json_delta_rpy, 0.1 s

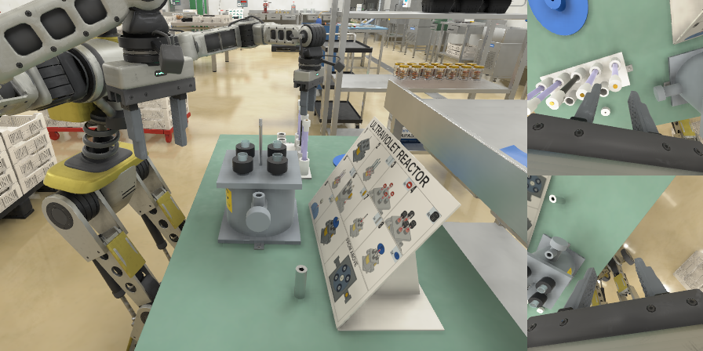R 356 -310 331, 0 0 -100, -43 -90 0, 58. L 473 297 228, 0 0 -100, -25 -97 0, 42. Base. Camera 641 -725 523, -26 85 -45, 96 29 1

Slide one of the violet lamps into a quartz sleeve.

{"left": {"position": {"x": 0.0, "y": 0.1, "z": -4.0}}}
